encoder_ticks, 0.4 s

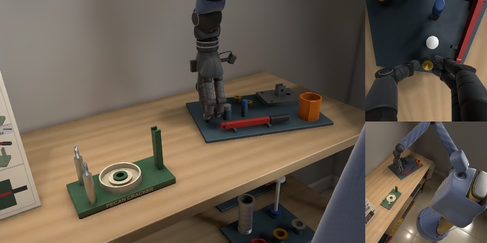R joints 126 15 -128 110 -54 24 12, 701 -11 48, -1 0 -100, -98 19 1, 31, tips 0 -27 177, 15 26 178, -15 26 178. Torso joints 570. Camera -75 464 481, 79 -40 -46, -47 -88 -4
3478,2219,595,3299,1436,2319,2184,31,0,-27,177,15,26,178,-15,26,178,570

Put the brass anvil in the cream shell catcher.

3479,2220,595,3299,1436,2319,2185,18,0,-21,175,15,22,177,-15,21,177,570
